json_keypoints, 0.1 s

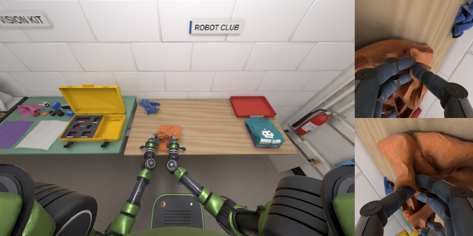R 522 41 66, 78 14 -61, -62 23 -75, 0, tips 0 -4 145, 12 9 145, -12 7 147. L 532 157 67, 79 -11 -61, 62 20 76, 0, tips 0 5 146, 12 -10 146, -12 -9 147. Base. Head 0 52. Camera 107 1 856, 61 0 -79, 0 -100 0
{"right": {"points": [428.2, 24.6, 139.4, 528.3, 38.7, 73.9, 515.8, 43.2, 58.9], "thumb": [0.0, -4.2, 145.4], "index": [11.5, 9.3, 145.5], "middle": [-11.5, 7.3, 147.3]}, "left": {"points": [437.5, 169.6, 139.7, 538.1, 158.9, 74.3, 525.7, 154.9, 59.1], "thumb": [0.0, 5.3, 146.1], "index": [11.5, -10.3, 146.3], "middle": [-11.5, -9.0, 147.2]}, "base": [0.0, 0.0, 0.000], "head": [0.001, 0.908]}

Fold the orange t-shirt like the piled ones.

{"right": {"points": [428.2, 24.9, 139.8, 528.5, 38.9, 74.6, 515.7, 43.6, 59.1], "thumb": [0.0, -13.2, 144.4], "index": [11.5, 16.3, 145.5], "middle": [-11.5, 14.3, 146.3]}, "left": {"points": [437.6, 169.7, 139.8, 538.4, 159.1, 74.7, 525.6, 154.9, 58.9], "thumb": [0.0, 13.3, 144.1], "index": [11.5, -16.3, 145.3], "middle": [-11.5, -15.0, 145.2]}, "base": [0.1, 0.0, 0.000], "head": [0.001, 0.909]}
